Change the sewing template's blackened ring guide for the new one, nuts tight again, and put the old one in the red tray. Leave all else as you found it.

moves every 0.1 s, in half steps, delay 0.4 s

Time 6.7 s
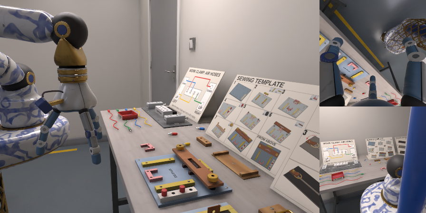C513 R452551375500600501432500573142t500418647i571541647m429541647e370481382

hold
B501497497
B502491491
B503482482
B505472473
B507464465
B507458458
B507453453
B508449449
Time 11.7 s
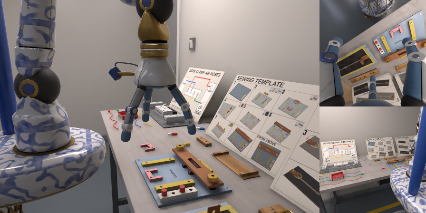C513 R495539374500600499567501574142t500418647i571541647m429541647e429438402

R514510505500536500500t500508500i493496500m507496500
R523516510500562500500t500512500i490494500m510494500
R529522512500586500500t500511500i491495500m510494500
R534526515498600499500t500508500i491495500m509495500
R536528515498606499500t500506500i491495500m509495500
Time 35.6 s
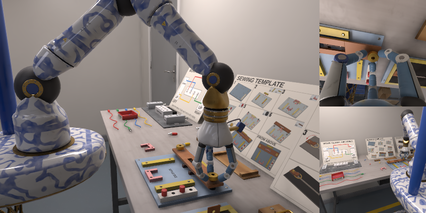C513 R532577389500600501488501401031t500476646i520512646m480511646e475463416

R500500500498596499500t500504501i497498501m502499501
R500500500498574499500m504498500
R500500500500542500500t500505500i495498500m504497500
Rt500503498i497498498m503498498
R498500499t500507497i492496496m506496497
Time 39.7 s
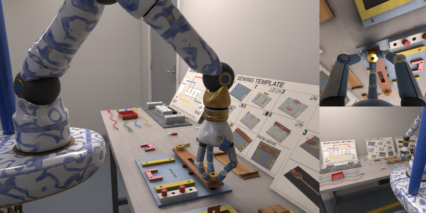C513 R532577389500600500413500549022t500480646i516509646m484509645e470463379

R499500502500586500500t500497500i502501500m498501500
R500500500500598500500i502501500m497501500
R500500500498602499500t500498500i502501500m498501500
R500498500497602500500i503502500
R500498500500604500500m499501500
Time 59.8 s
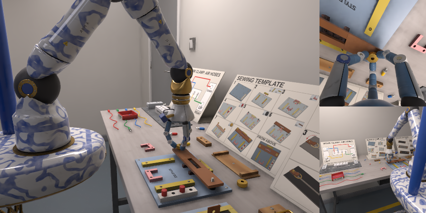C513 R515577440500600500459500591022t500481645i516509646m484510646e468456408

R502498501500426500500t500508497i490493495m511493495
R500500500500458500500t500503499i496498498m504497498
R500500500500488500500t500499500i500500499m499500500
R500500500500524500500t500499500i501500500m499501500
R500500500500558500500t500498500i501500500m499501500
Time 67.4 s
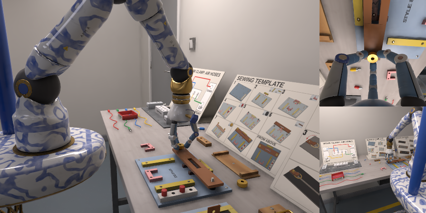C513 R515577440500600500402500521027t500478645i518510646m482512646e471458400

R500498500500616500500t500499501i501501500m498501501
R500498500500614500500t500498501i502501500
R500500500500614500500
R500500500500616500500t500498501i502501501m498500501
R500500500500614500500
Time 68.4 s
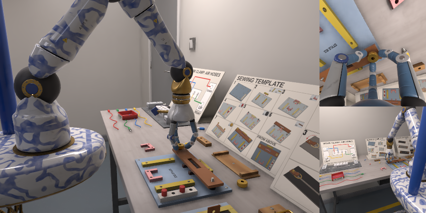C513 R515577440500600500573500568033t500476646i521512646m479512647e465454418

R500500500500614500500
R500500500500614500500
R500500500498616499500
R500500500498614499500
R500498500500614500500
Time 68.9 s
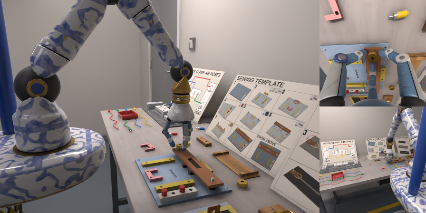C513 R515577440500600500594500466034t500475646i522512647m478512647e462454427

R500500500500614500500
R500500500498614499500
R500500500498616499500
R498500499498606499500t500505500i495497500m505497500
R500500500498586499500
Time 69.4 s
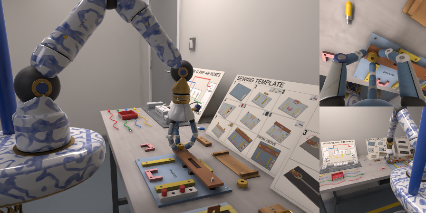C513 R515577440500600500513500401034t500475646i522512647m478512647e459456436

R500500500500556500500t500505500m505497500
R500498500500524500500t500501500i498499499m503499499
Rt500505498i493496497m508495496
R500500500t500509496i488494494m513492493
Rt500511495i486493493m515491492
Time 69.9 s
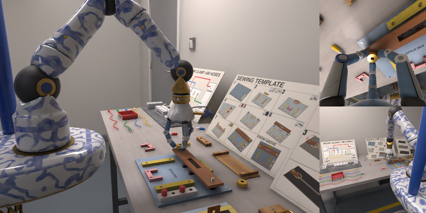C513 R515577440500600500424500435027t500478647i519511647m481510647e456459445

Rt500508496i489495494m511492493
R500498500500496500500i490495495m511492494
R500498500500472500500t500507497m510492494
R500498500500442500500
R500498500500414500500
R500498500500394500500t500509496i490493494m513492493
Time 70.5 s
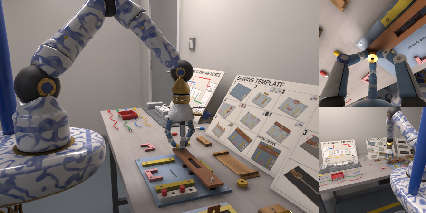C513 R515577440500600500417500444023t500480646i516509646m484510646e456459446

R500498500502386501500t500510495i488492493m515492492
R500498500502384501500t500512495i487492493m516491491
R500498500500384500500
R497498500500386500500i487492493
R498498499502386501500
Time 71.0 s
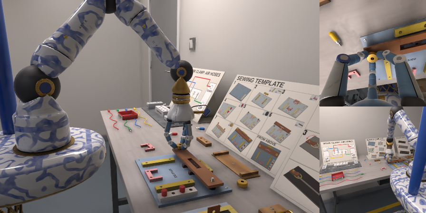C513 R515577440500600499465500406023t500480646i515510646m483509646e457457441

R498498499500384503500
R498498499499386502500
R498498499500386500500
R498498499502386501500
R498498499500384503500
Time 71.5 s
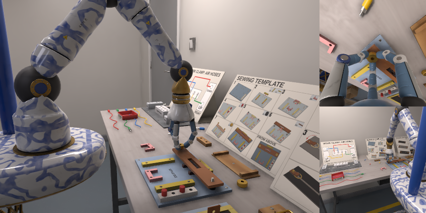C513 R515577440501600500567500426022t500481646i515509646m483509646e460454431

R498498499499386502500
R498498499500386500500
R500498497502386501500
R500498497500384503500
R500498500499384502500
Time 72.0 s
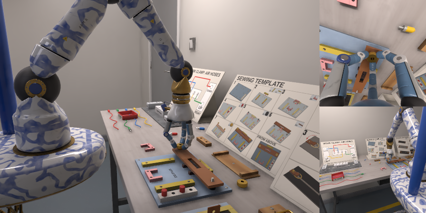C513 R515577440500600500597500525022t500481646i515510646m483510646e463454423

R500498500500386500500
R501498498500386500500
R501498498500384500500i488491493m515490492
R501498498500386500500
R500500500500386500500
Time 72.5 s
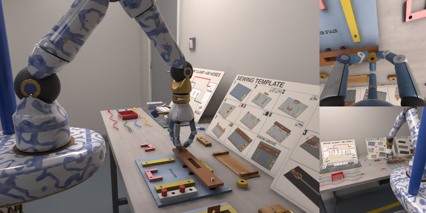C513 R515577440500600500522500598022t500481646i515510646m483510646e466454414

R500500500500384500500
R500498500502388501500
R500498500502404501500
R502500501500426500500t500509496i491493495m512492494
R502500501500458500500t500503499i497498499m504497498
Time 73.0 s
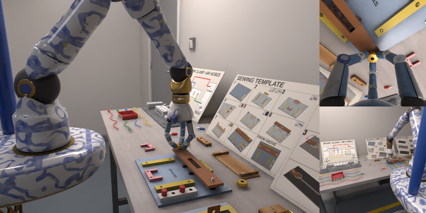C513 R515577440500600500424501565022t500481646i515509646m483510646e469456405

R502498501500488500500t500499500i501500500m499500500
R500498500500522500500t500498500i501500500m499501500
R500500500500552500500t500498500i501500500m499501500
R500500500500578500500t500498500i501501500m498501500
R500500500500594500500t500497500i502502500m497501500
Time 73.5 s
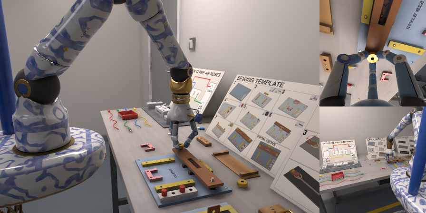C513 R515577440500600500400500495022t500481646i516509646m483510646e472459398

R500500500500600500500t500498500i502502499
R500498500500602500500
R500498500500602500500t500499500i502501500
R500500500498602499500
R500500500498602499500t500499500
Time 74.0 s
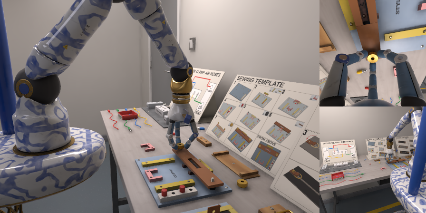C513 R515577440500600500411500545029t500477646i519511646m480512647e470457403

R500500500500602500500i501501501
R500498500500602500500
R500498500500602500500
R500500500500602500500
R498500499500602500500
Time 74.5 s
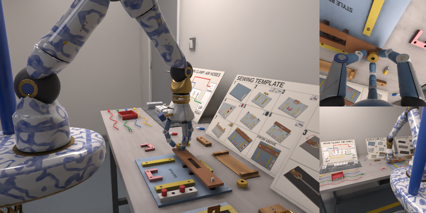C513 R515577440501600500487500599033t500475646i521512646m479512647e467455411

R500500500500602500500t500499500
R500500500500600500500t500502500i497498500m503499500
R500500500498584499500t500504500i496497500m505497500
R498498499498564499500i495497500
R498498499500536500500t500504501i496497500m504498500
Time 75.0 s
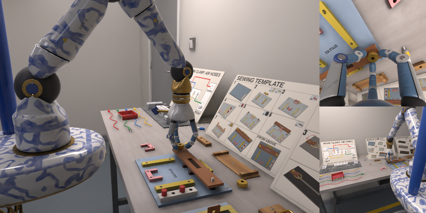C513 R515577440500600500575500567034t500475646i522513647m479512647e464454419

R500500500t500499500i499499499m502499499
R500500500500502500500t500504498i493496496m508495496
Rt500509495i487493493m513492493
Rt500508497i488494495m512493494
R500498500500494500500m511493494
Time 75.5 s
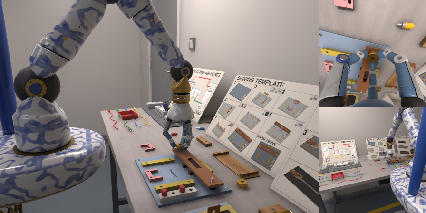C513 R515576440500600500600500504026t500479646i518510647m482511647e462454424

R500498500500470500500
R500498500500440500500
R500498500500412500500i490494495
R500500500500394500500t500508496i489493494m513493493
R498500499502386501500t500510496i488492493m515493492
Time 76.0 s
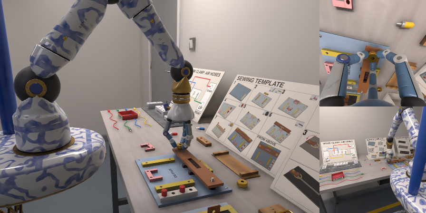C513 R515577440500600500600500505023t500480646i517509646m484510646e462454424

R498498499500384503500t500511495i486491492m516492491
R500498500499384502500
R500498500500384500500m516491491
R500498500500384500500
R500498500500384500500
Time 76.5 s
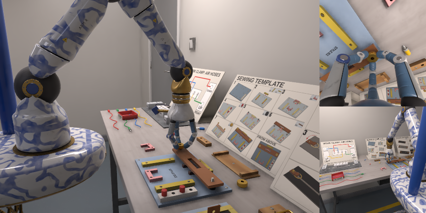C513 R515577440500600500563500577022t500480646i516509646m484509646e465454417

R500498500502384501500
R498498499502384501500
R498496499500384500500
R500496500500388500500
R500496500500402500500
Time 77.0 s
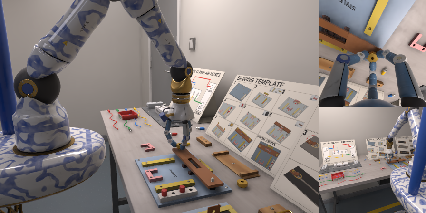C513 R515576440500600499460501591022t500480646i516509646m484510646e468455409

R500496500500424500500
R498498499500460500500
hold
R500500500502498501500
hold
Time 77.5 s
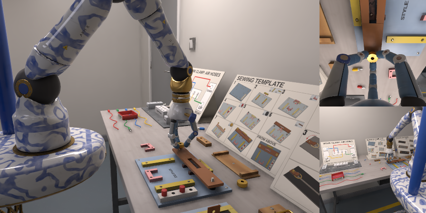C513 R515576440500600500401500511022t500480646i516509646m484510646e470458400

hold
R500484500
R505470504500504500500
R524472511500522500500
R550482520500544500500
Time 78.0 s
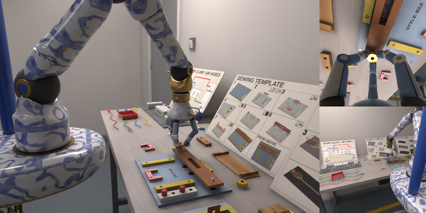C513 R515576440500600500400500492022t500480646i516509646m484510646e471458398

R574492528500566500500
R585502534498580499500
R571522528498582499500
R548542519500576497500
R524546508500558497500
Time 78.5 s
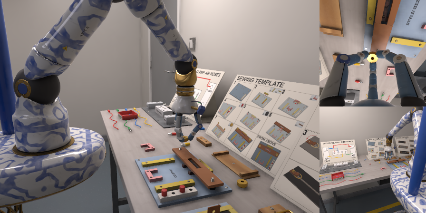C513 R520570442500600500400500509022t500480646i516509646m484510646e471458399

R506542502500538497500
R498534499501520498500
R498526499
R500522500
R500520500t500508496i489494494m511493494
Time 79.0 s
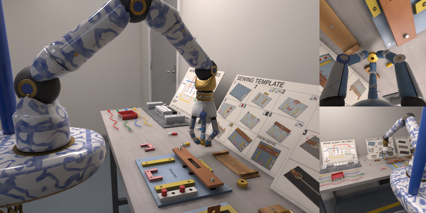C513 R536577448500600500429500570022t500480646i516509646m484510646e481469410

Rt500503499i496498498m504497498
R500502500t500499500i501500500m499500500
Rt500499500i501501500m499501500
Rt500498500i501501500m499501500
Rt500498500i502501500m498501500
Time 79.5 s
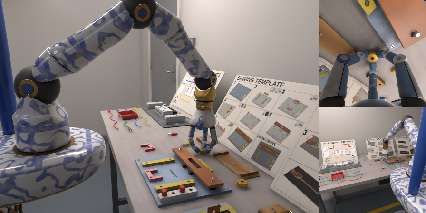C513 R536585448500600500435500576022t500480646i516509646m484510646e483472411

Rt500494500i506503500m494503500
Ri506504500
hold
R500498500
R500484500
R500466497500502500500m499500500
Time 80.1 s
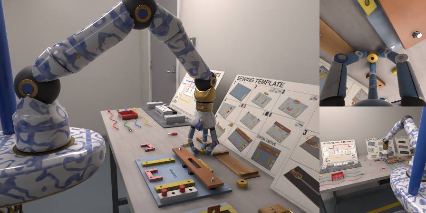C513 R536585448500600500435500576033t500475646i521511646m480512646e484472411

R492446487500508500500
R487436470500520500500t500496500i503502500m496502500
R472454437499548502500t500490500i508505500m492505500
R456480405499572502500t500486500i512507500m487507500
R452490391500582500500t500483500i515509500m485509500
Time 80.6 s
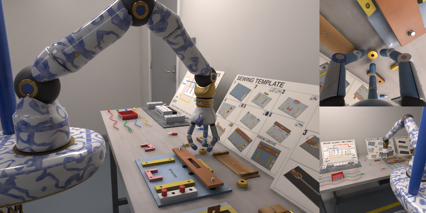C513 R536580448500600500436500577040t500472646i524514646m476514646e482470411

R452494394500580500500t500486500i513508500m486508500
R460502410499568502500i509505500m491505500
R469510432499554502500
R483520462499530502500
R494526485499510502500
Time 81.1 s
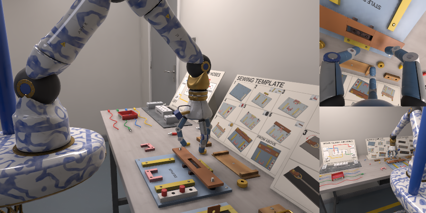C513 R526572426501600500487500599072t500456646i537522646m462522647e470457404

R500518497
R500506500
hold
hold
hold
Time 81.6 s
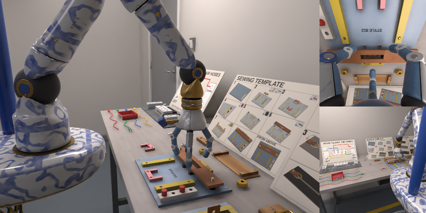C513 R520576414500600500521500598085t500450646i544525646m456525646e466454401

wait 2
R500504500
R500508500
R500510500
R500510500
R500510500
R500510500
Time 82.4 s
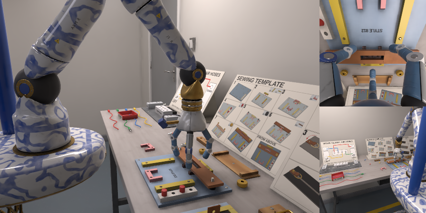C513 R520577414500600499520500598085t500450646i544525646m456525646e467454401

R500510500
R500510500
R500510500
R500508500
R500500500
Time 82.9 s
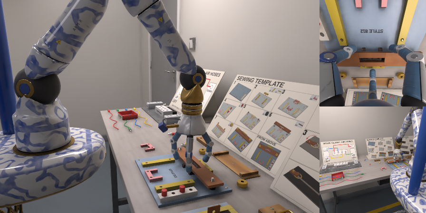C513 R521580414500600500520500598085t500450646i544525646m456525646e468456401

hold
hold
hold
hold
Rm500501500
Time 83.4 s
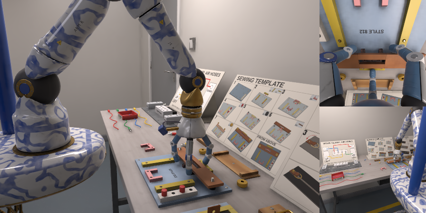C513 R521581414501600500520500598085t500450646i544525646m456525646e469457401

Rt500501500i499500500m501500500
Rt500507500i495497500m506497500
Rt500512500i490494500m510494500
Rt500512500i490494500m510494500
Rt500511500i490494500m510494500
Rt500510500i490494500m510494500
Rt500501500i498499500m503499500
Rt500502499i496499498m507496498
Rt500504498i494499498m511493497
hold
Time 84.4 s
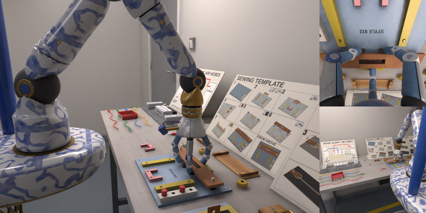C513 R521581414500600500520500598063t500463646i534519647m465520646e469457401

Rt500508498i491498498m512492497
R500494500
R500486500
R500480500t500506499
R500478500i493500499m512492497
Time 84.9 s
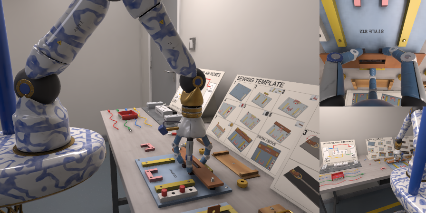C513 R521581414501600500520500598058t500465646i531516646m465520646e469457401

R500474500
R503468500
R518472506
R544484515i492501498m512491497
R565494524
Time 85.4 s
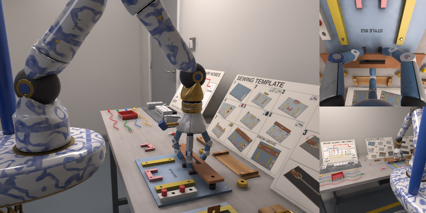C513 R521578414500600499520500598056t500467646i529516646m465520647e467455401

R575498526
R578500526i493496498m513493497
R578502526
R575504526501500498500
R571502526
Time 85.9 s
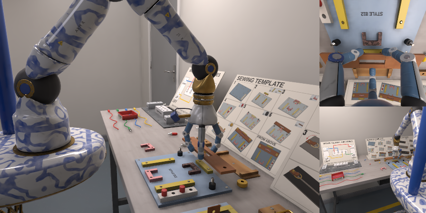C513 R529573417500600500520501598056t500467646i529517646m464520647e470457402

R557510520i493500499
R538522513
R520526507
R506524502
R500516500i493501498m512491497
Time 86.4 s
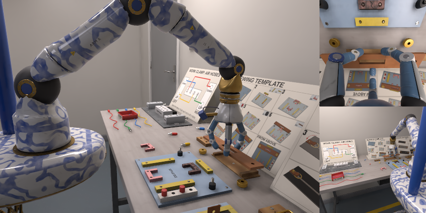C513 R552573425499600500520500598054t500467646i528514646m465520647e482470405

hold
R500500500
hold
hold
hold
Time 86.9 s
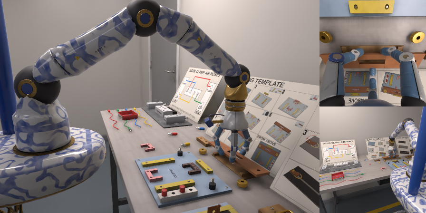C513 R555580426500600500520500598054t500467646i528514646m465520647e487477407

R498504499
R498512499i493502499
R500516500
R500516500t500504499i495501499m509494498
Rt500501500i498500500m503498500
Rt500499500i501500500m500501500
Rt500498500m499500500
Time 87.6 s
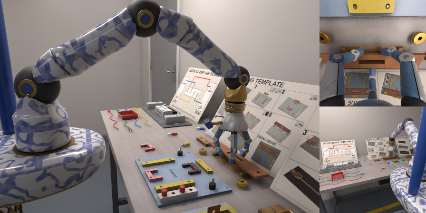C513 R555581426500600500520500598054t500467646i528514646m464520647e487478407

Rt500498500i502501500m499501500
Rt500497500i502501500m498501500
Rt500493500i507504500m496503500
R500500500t500486500i511507500m493505499
Rt500490500i509507500m495503499
Rm499501499
Rm502499500
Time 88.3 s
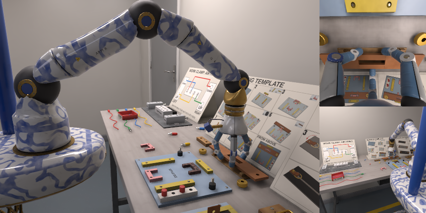C513 R555583426500600500520500598059t500465646i530515646m462521647e488479407

R500492500m503499500
R500476500
R486464495t500499500i502501500m501500500
R464458488
R435466476m499500500
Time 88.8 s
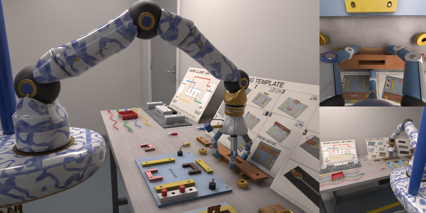C513 R555583426500600500520500598079t500453646i539523646m457524646e488479407

R408484466
R402500464
R414510471500498503500
R440518480
R470524490
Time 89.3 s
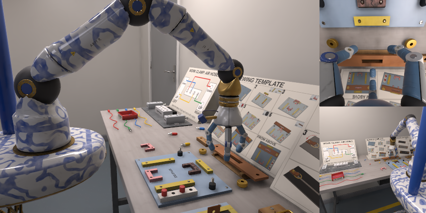C513 R548575423501600500520500598079t500452646i541524646m459524646e481469405

R491522496
R500512500
hold
hold
hold
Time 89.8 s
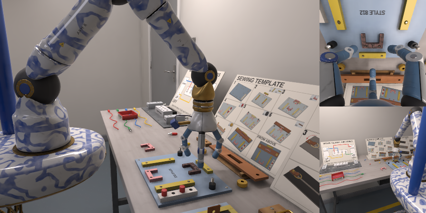C513 R529578417501600500519500598080t500452646i541524646m458524646e472459401

R500504500
R500508500
R500510500
R498510499
R498510499
R500510500
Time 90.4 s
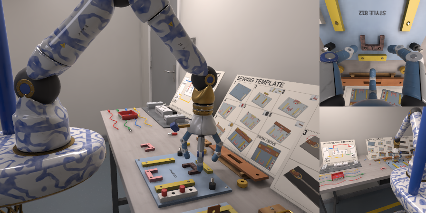C513 R529580417500600500519500598080t500452646i541524646m458524646e473460401

R500510500
R500510500
hold
R500500500i500501501
hold
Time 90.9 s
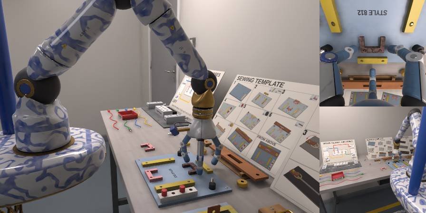C513 R529583417500600500519500598080t500452646i541524646m458524646e475462402

hold
R500500500
Ri501501501
hold
Rt500503500i497499500m503499500
Rt500509500i492496500m508496500
Rt500512500i489494500m510494500
Rt500507500i493496500m506496500
Rt500502500
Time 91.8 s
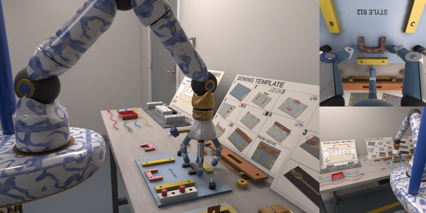C513 R529584417500600500519500598080t500452646i541524647m458524646e475462401

Ri499499499
Rt500505499i496497499m504498499
hold
hold
hold
R500492500
